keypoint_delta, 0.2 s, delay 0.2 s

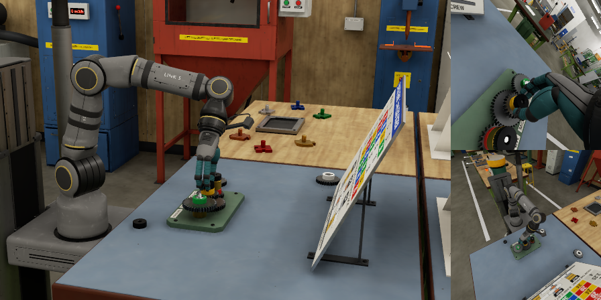R -33 487 1351, 0 100 1, -34 1 -94, 30, tips 13 18 104, 21 61 105, 5 60 106. Base. Camera 558, 0 29 96, 100 -1 0

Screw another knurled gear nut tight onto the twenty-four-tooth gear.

R500499502445501490552500504t500498500i500501500m500502500 B500500500
